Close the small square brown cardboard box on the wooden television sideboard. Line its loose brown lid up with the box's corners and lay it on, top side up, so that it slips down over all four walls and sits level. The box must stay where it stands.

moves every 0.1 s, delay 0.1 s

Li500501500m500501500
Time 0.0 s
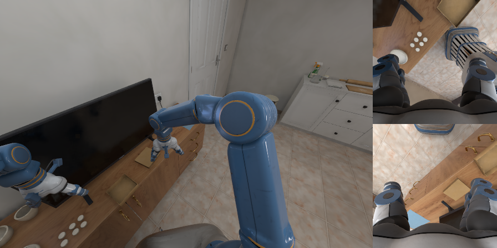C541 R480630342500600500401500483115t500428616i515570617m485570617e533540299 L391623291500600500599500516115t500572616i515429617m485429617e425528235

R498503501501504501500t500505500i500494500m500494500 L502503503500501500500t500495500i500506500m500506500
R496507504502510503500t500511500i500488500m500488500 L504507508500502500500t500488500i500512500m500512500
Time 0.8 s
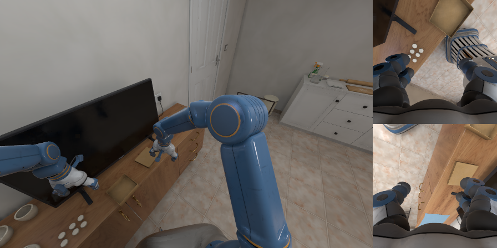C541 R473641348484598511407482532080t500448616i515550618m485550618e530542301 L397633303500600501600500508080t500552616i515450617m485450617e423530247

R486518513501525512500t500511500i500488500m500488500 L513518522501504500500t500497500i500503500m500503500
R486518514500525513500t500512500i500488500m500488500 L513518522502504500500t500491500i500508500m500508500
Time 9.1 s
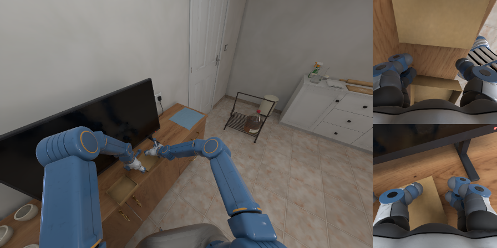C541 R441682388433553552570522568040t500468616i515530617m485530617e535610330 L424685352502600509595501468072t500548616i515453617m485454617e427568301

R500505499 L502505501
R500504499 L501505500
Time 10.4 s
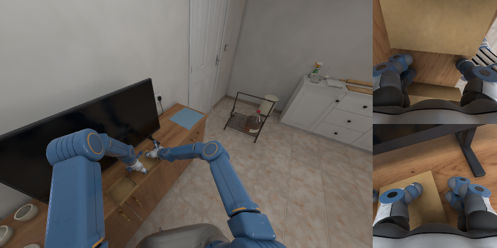C541 R441687387432553551569522569040t500468616i515530617m485530617e535615329 L425690353502600509595500469072t500548616i515453617m485454617e428573304

R495500493 L504500506
R494499495 L503499505
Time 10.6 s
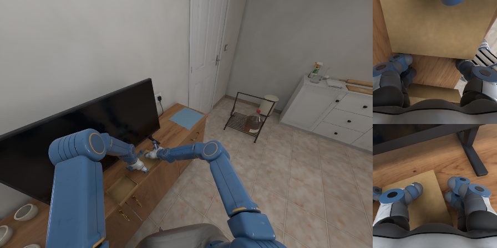C541 R440687386432553550569522569040t500468616i515530617m485530617e535615330 L426690355502600509595501469072t500548616i515453617m485454617e429573304

R496495497 L502495503500499500500
R498489498 L501489501t500501500
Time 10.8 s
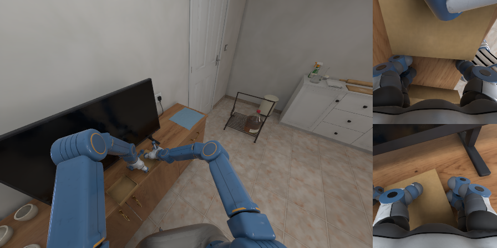C541 R440686385432553551569522569041t500468616i515530617m485533618e534614329 L426690355502600508595500469072t500548616i514453617m485454617e429574304

R498480496m499496499 L500480499
R496473492 L498473495i502500500
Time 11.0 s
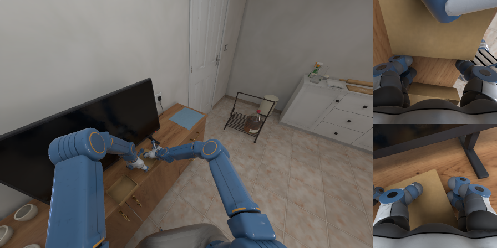C541 R439683385432553551569522569041t500468616i515530617m485534618e534612329 L426687355502600508595500470072t500548616i514453617m485454617e429572304

R493472483501501500500m499495498 L494473485501501500500
R488476472502502501500m499494498 L488478475502502501500t500501499
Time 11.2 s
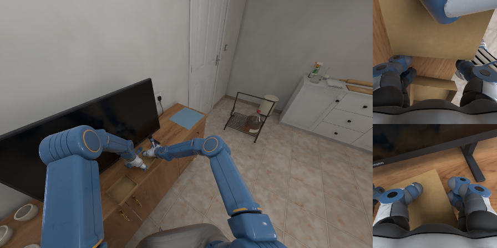C541 R438677383432553551569521569042t500468616i515530617m486534618e534607330 L425681354502600509595501470072t500548616i514453617m485454617e429567301

R484485463502502501500 L484487467503502501500i503500500
R483494459502502501500m498493498 L482494463503502500500
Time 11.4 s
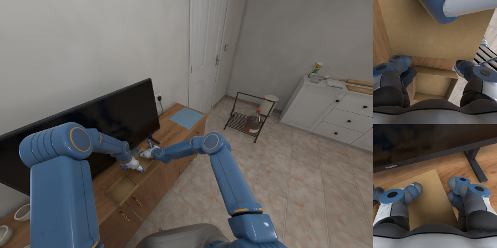C541 R436673377433551553570521568041t500468616i515530617m486533618e534602330 L422677347501599510595502468072t500548616i514453617m485454617e428562297

R482498457 L481499461502503500500t500501500
R481498457501502501500m498493498 L481500461502502501500
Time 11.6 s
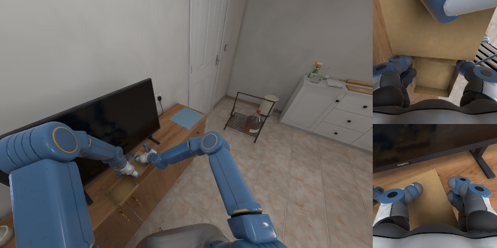C541 R432672368433550555571520568041t500468616i515530617m485533618e532600330 L418676339502599512594503467073t500548615i515453617m485454617e424557292

R481499457502502501500m498492498 L481500461502502501500i503500500
R482500456502502501500 L481501461503502501500
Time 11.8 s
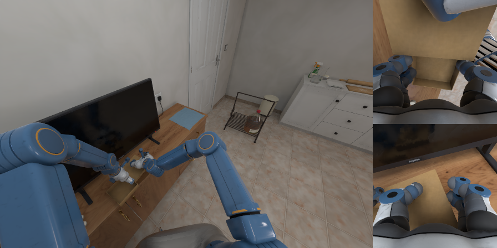C541 R428672359434549557572519567041t500468616i515530617m485533617e529600329 L414676330501599514594504466073t500549615i515453617m485454617e421555288

R481500456502502501500m499492498 L481502461503502501500
R481501457502501501500 L482503462502502500500
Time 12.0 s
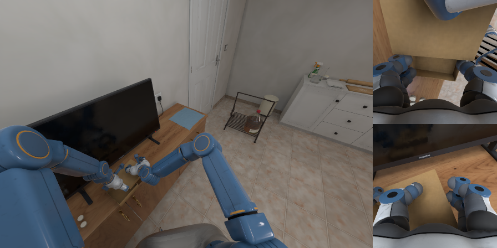C541 R425672350435548559573518566041t500468616i515530617m485532617e524601328 L409677321500599516593505464073t500549616i515453617m485454617e417553283

R484501462502501501500 L485503468502502500500
R487502469 L488502474
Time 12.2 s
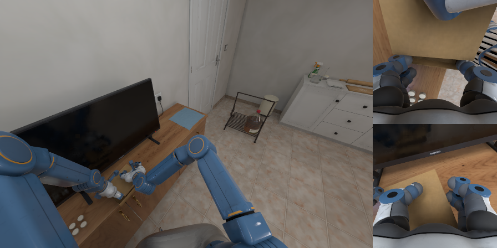C541 R421672342435546560573517566040t500468616i515530617m485531617e519602327 L405678313501599517593506463073t500549616i515453617m485454617e413552279

R490502477 L492501481t500501501
R492501484m498492498 L495501488
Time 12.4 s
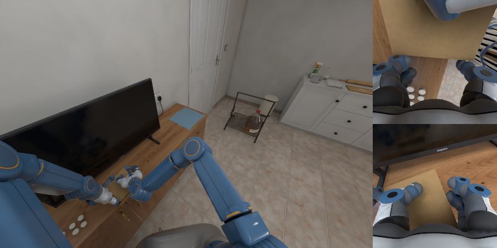C541 R419673336435546561574517565040t500468616i515530617m485531617e515604325 L403678307501598518593506463073t500549616i515453617m485454617e410551275

R495501490 L498501494i503500500
hold
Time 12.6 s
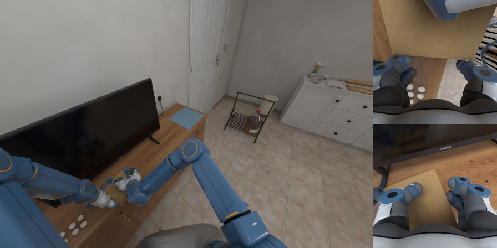C541 R418673334435546561574517565040t500468616i515530617m485531617e513604324 L402679305501598518593506463073t500549616i515453617m485454617e409551273

hold
hold
R501500496499502500500 L501499501500503500500
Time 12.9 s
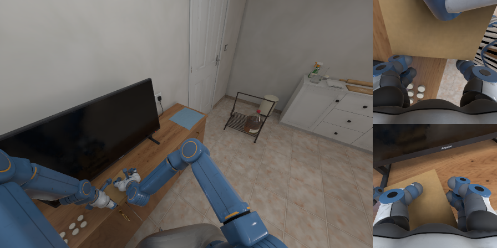C541 R418673333435546561574517565040t500468616i515530617m485531618e512604324 L402679305501598518593506463073t500549616i515453617m485454617e408551273

R503501495499504499500m498491498 L501500501500504499500t500500499
R501502495 L501502501500503499500i504500500
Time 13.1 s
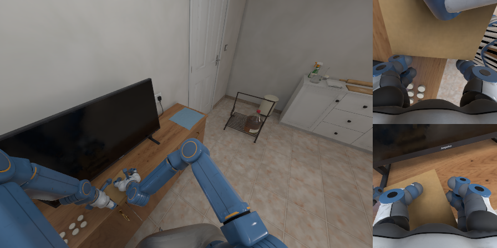C541 R418673333436546562575517564040t500468616i515530617m485531618e512605324 L402679305501598517592506461073t500549616i515453617m485454617e408551272

R499503496 L501503501
R499504497m498492497 L502504501
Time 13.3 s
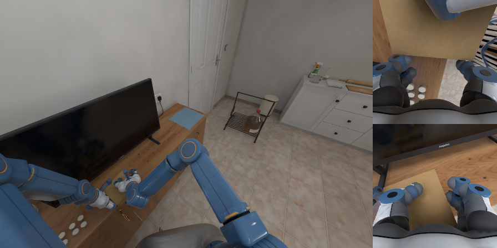C541 R419674333438547563576516562040t500468616i515530617m485531618e511605324 L402679305502598517591505459072t500548616i515453617m485454617e407552272

R498505498 L502505501t500501500i504501500
R498504500 L501504503
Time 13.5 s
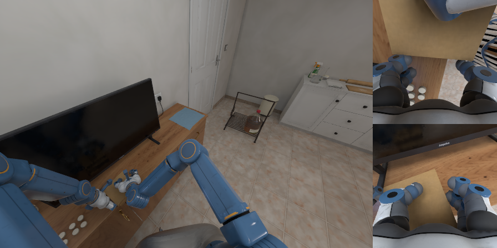C541 R419674332438547563576516562040t500468616i515530617m485531618e511605323 L402680304502599517591505459072t500548616i515452617m485454617e407553272

R498503501 L500502505
R498502501 L501501506
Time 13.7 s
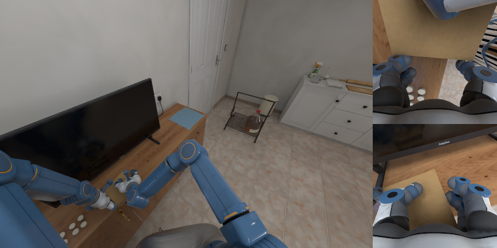C541 R419675333438547563576516562040t500468616i515530617m485530618e511606323 L402681305502599517591505459072t500548616i515452617m485454617e406554273

R498501501m499492497 L501500506
R498502501498500500500 L500500505500500500500
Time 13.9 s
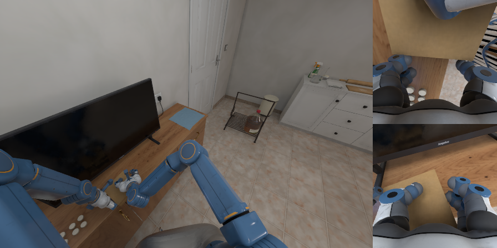C541 R418676334438547563576516562040t500468616i515530617m485530617e511606323 L401682306502599517591505459072t500548616i515452617m485454617e406554274

R498503500497500500500 L501501504498500500500
R498505499496500500500 L501502503496501499500t500502500
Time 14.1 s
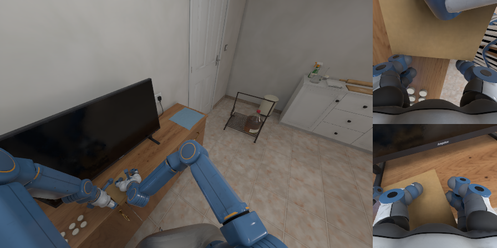C541 R418676335438547563577517562040t500468616i515530617m485530617e511606324 L401682306502599517591505459072t500548616i515453617m485454617e406554274

R498506499495500499500 L501502503496501499500
R498507499494500499500m498493497 L501503503496501499500
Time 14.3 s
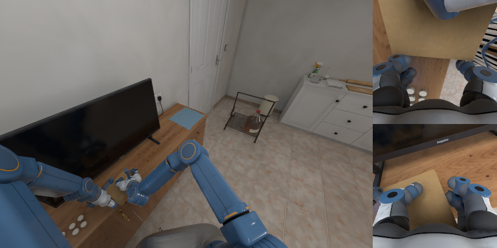C541 R418677335439549562577518562040t500468616i515530617m485530617e511607324 L401682307503599514591503459073t500548616i515453617m485454617e406555275

R498507499495500500500 L502503502496501499500i503501499e497505503
R499506497 L502504501
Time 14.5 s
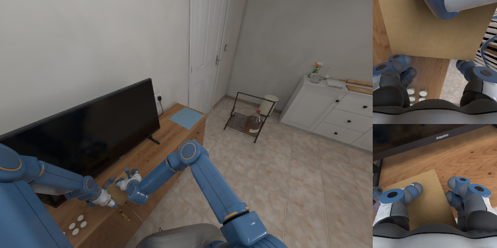C541 R418679336440552560577519561040t500468616i515530617m485530617e511607324 L401683307503599510591501459073t500549616i515453617m485454617e407556276

R499505494498499500500 L502504499i503501500
R499504494 L502503498500500500500
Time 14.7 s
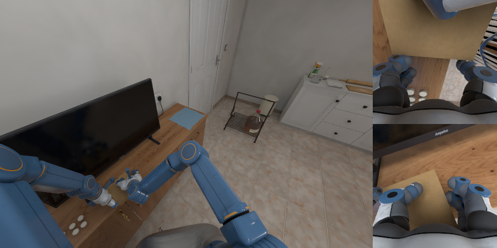C541 R418681336440553559577520560040t500468616i515530617m485530617e512608324 L401684307504600508591500459073t500549616i515453617m485454617e406557276

R499503495 L502503499
R499502496m498493498 Li504501500
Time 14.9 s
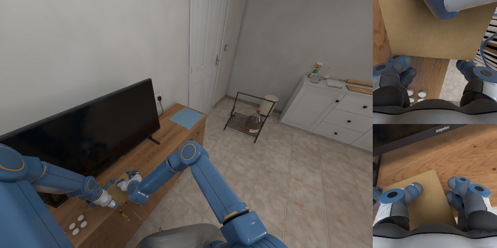C541 R418682335439554559577521561040t500468616i515530617m485531617e512608324 L401685306504600508591500459073t500549616i515453617m485454617e406558277

R498502497 L501501501t500500501
hold
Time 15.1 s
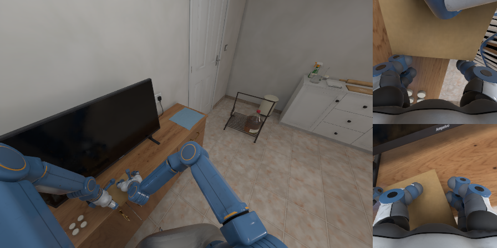C541 R418682335439554559577521561040t500468616i515530617m485531617e511609324 L401686306504600508591500459073t500549616i515453617m485454617e405558277

L502500502
hold
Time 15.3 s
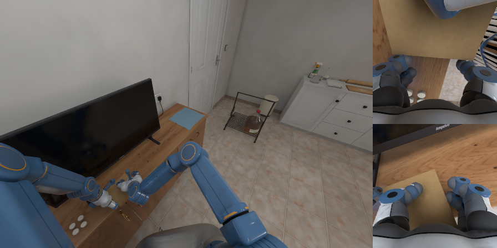C541 R418682335439554559577521561040t500468616i515530617m484531617e511609324 L401686306504600508591500459073t500549616i515453617m485454617e405558277

Rm499492498
R499499497 L501500501
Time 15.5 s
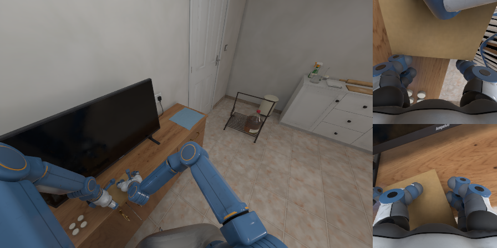C541 R418682335439554559577521561040t500468616i515530617m484531617e511609324 L401686306504600508591500459073t500549617i515453617m485454617e405558278

R503499502m499492498 L500500499t500501499
R508498507 L499498497
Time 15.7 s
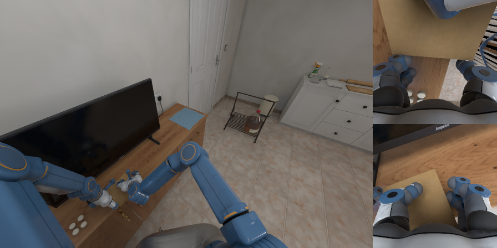C541 R418682335439554559577521561040t500468616i515530617m485531617e511609324 L401686306504600508591500459073t500549617i515453617m485454617e405558278

R509490510m499494499 L497491493i502501500
R510479511m500499500 L496482490t500499500i500501500
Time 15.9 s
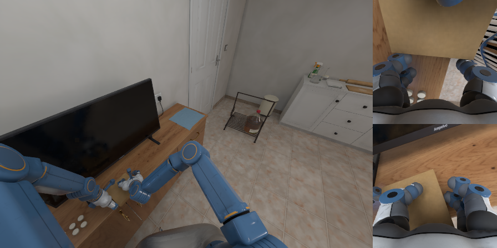C541 R420682336439554558577521561038t500468616i515530617m484526616e513608324 L401686306504600508591500459073t500549616i518453617m485454617e405558277

R517470507m501504501 L500471488t500499500i497500500
R526466503m501506501 L507465486
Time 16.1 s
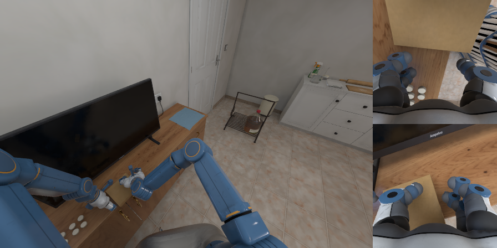C541 R422678339439554558577521561037t500468616i515530617m484524616e516605326 L400682303504600508591500459073t500549616i518454617m485454617e405555273

R534470501m501505501 L515467483i498499500
R536478499 L519474481
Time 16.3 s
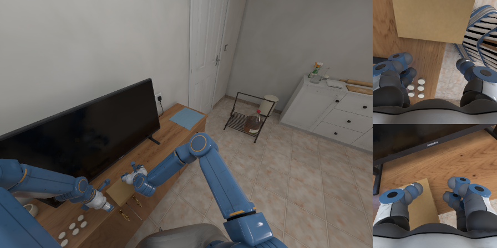C541 R428670339439554558577521561038t500468616i515530617m484527616e522598327 L401674301504600508591500458072t500549616i516454617m485454617e408548267

R531485499 L517482483
R524490499 L513487487
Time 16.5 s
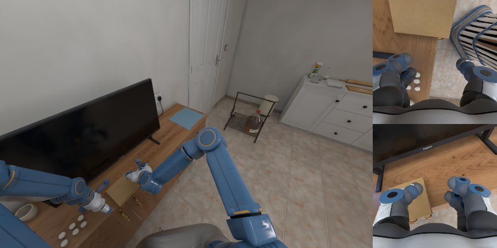C541 R436665339439554558577521561039t500468616i515530617m485529617e529592328 L405668296504600508591500459072t500549616i516453617m485454617e411543263

R513495500 L507493493
R504499500 L503498497
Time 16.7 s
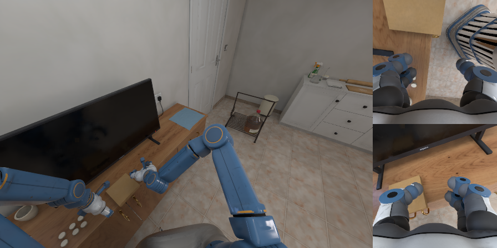C541 R441663339439554558577521561039t500468616i515530617m485530617e535589329 L408665293504600509591500459073t500549616i516453617m485454617e414539260

R500500500
hold
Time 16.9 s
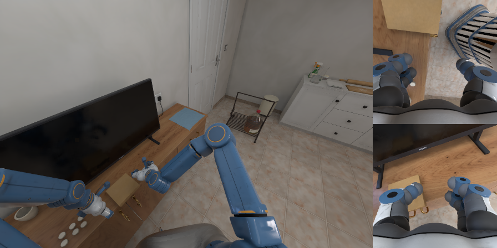C541 R443662339439554558577521561040t500468616i515530617m485530617e536589329 L409664293504600508591500458073t500549616i516453617m485454617e414539259

hold
hold
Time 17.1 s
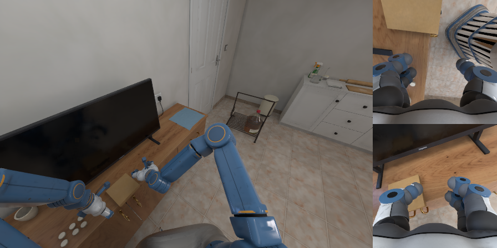C541 R443662339439554558577521561040t500468616i515530617m485530617e536589329 L409664293504600508591500458073t500549616i516453617m485454617e414539259

hold
hold
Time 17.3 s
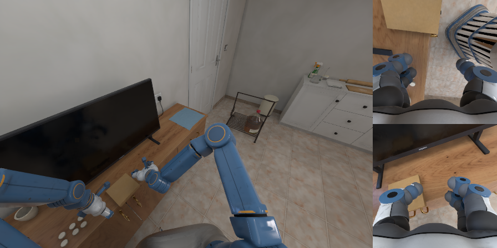C541 R443662339439554558577521561040t500468616i515530617m485530617e536589329 L409664293504600508591500459073t500549616i516453617m485454617e414539259

hold
hold
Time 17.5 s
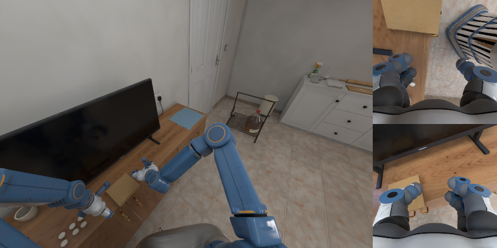C541 R443662339439554558577521561040t500468616i515530617m485530617e536589329 L409665293504600508591500459073t500549616i516453617m485454617e414539259

hold
hold
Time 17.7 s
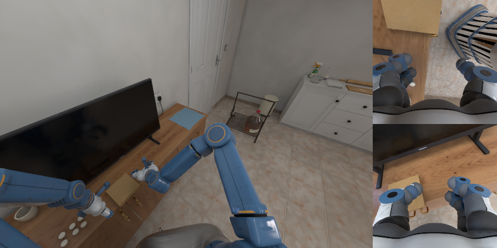C541 R443662339439554558577521561040t500468616i515530617m485530617e536589329 L409664293504600508591500459073t500549616i516453617m485454617e414539259

hold
hold
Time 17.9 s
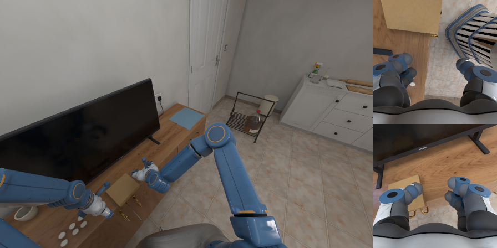C541 R443662339439554558577521561040t500468616i515530617m485530617e536589329 L409665293504600508591500459073t500549616i516453617m485454617e414539259

done
